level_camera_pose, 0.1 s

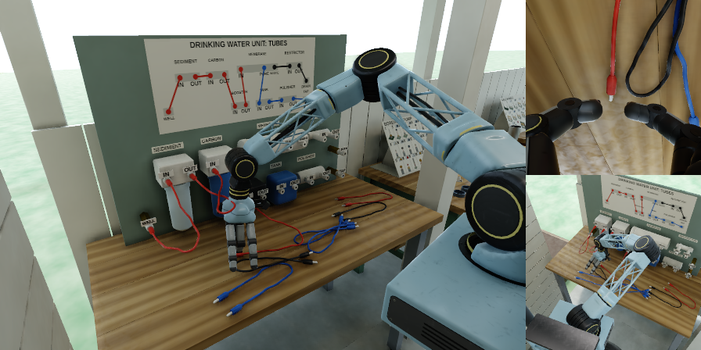R -104 582 792, -12 99 -3, 26 0 -96, 25, tips 0 -25 158, 30 125 157, 0 23 160, -30 124 157. Base. Camera 636, -1 39 92, 100 3 0
R474645448488599497526500404025t500500500i500500500m500500500r500500500 B500500500

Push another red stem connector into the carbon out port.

Rr500501500
